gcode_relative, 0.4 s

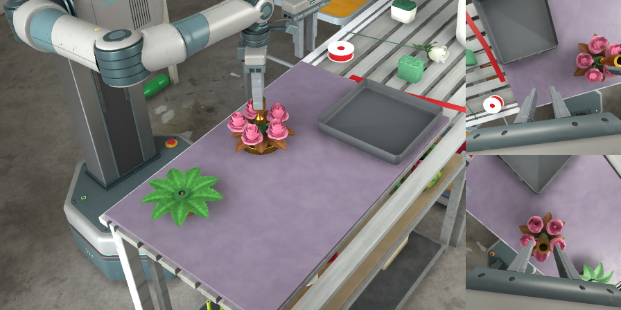R 540 94 158, 0 0 -100, 67 -75 0, 54. L 501 311 180, 0 0 -100, -5 -100 0, 34. Base. Camera 1451 -761 1086, -58 47 -67, 68 73 -7

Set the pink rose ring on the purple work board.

T1 G91 G1 X-0.3 Y-0.7 Z-7.0
